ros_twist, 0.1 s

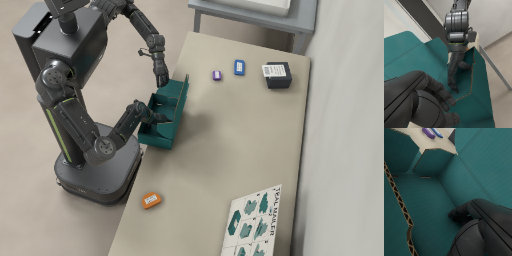R 412 -1 813, 2 1 -100, 85 53 2, 81, tips 14 -7 103, 18 88 105, 3 90 105, -11 90 102, -24 88 86. L 341 168 899, 16 -32 -94, -52 78 -35, 11, tips 12 -28 105, 18 -51 106, 3 -51 106, -10 -51 102, -23 -53 92. Base. Camera 794 -928 2373, -13 52 -84, 95 32 6

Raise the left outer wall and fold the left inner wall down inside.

right_twist: {linear: {x: 0.000, y: 0.000, z: 0.000}, angular: {x: 0.00, y: 0.00, z: 0.00}}
right_gripper: {position: 0.080}
right_thumb: {thumb_x: 0.000, thumb_y: 0.000, thumb_z: 0.000}
right_index: {index_x: 0.000, index_y: 0.000, index_z: 0.000}
right_middle: {middle_x: 0.000, middle_y: 0.000, middle_z: 0.000}
right_ring: {ring_x: 0.000, ring_y: 0.000, ring_z: 0.000}
right_little: {little_x: 0.000, little_y: 0.000, little_z: 0.000}
left_twist: {linear: {x: -0.151, y: 0.064, z: -0.078}, angular: {x: -0.59, y: -0.29, z: 0.24}}
left_gripper: {position: 0.017}
left_thumb: {thumb_x: 0.000, thumb_y: 0.000, thumb_z: 0.000}
left_index: {index_x: 0.000, index_y: 0.000, index_z: 0.000}
left_middle: {middle_x: 0.000, middle_y: 0.000, middle_z: 0.000}
left_ring: {ring_x: 0.000, ring_y: 0.000, ring_z: 0.000}
left_little: {little_x: 0.000, little_y: 0.000, little_z: 0.000}
cmd_vel: {linear: {x: 0.000, y: 0.000}, angular: {z: 0.00}}
